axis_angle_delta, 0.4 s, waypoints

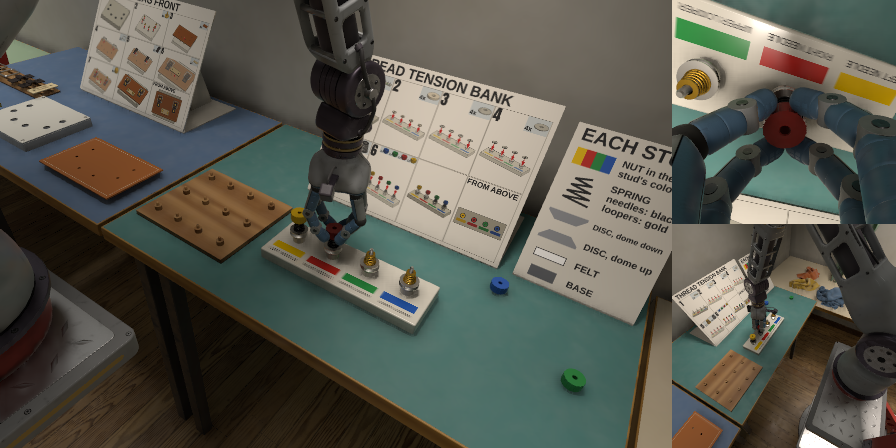R 644 -121 86, -1 1 -100, -34 94 1, 8, tips 18 -12 147, 18 12 147, -18 8 147, -18 -8 147. Base. Camera 120 -429 575, 68 40 -62, 55 -84 6

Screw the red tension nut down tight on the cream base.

position: 0.0 0.0 -0.1; rotation: -0.01 0.00 -1.00 29.7; gripper: 0.0; thumb: 0.0 1.5 -0.6; index: 0.0 -2.3 -0.9; middle: 0.0 -2.0 -1.1; ring: 0.0 1.8 -0.9
base: 0.0 0.0 0.0
